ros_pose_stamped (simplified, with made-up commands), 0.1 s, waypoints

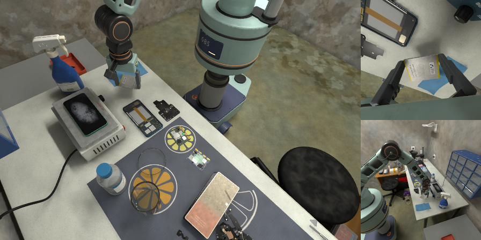R 602 -1 57, 0 -1 -100, 65 -76 1, 70. Camera 805 466 579, -40 -37 -84, -75 66 7
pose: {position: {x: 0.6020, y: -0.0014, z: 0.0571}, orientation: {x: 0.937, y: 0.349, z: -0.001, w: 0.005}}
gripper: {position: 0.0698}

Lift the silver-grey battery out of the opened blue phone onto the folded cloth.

pose: {position: {x: 0.5739, y: -0.0517, z: 0.0556}, orientation: {x: 0.833, y: 0.554, z: -0.005, w: 0.002}}
gripper: {position: 0.0632}
